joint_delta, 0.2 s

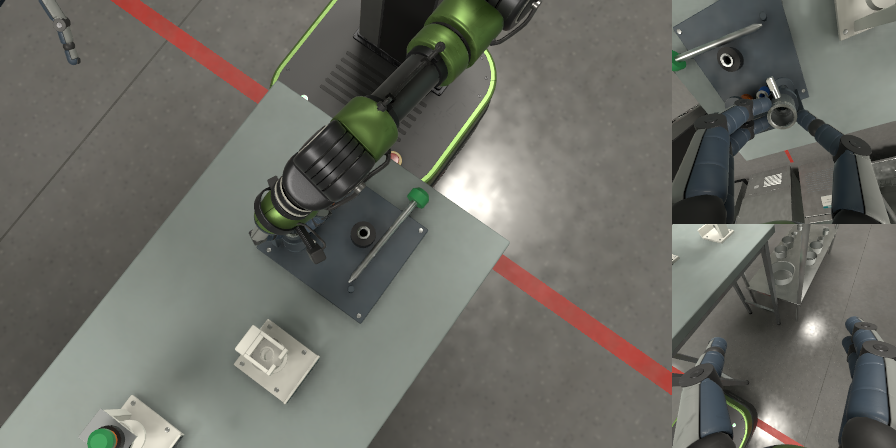R joints 37 8 79 58 -107 12, 547 -338 141, 70 36 -61, 47 -88 2, 126, tips 0 -75 146, 12 74 147, -12 74 147. L joints -4 1 102 15 -66 156, 528 160 147, 0 0 -100, 90 -44 0, 27, tips 0 22 145, 12 -22 146, -12 -22 146. Torso joints 812. Base. Camera 690 358 1309, -17 -12 -98, -59 81 0

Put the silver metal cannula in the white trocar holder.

L500500500500500500481t500480493i500516495m500516495 B500500500
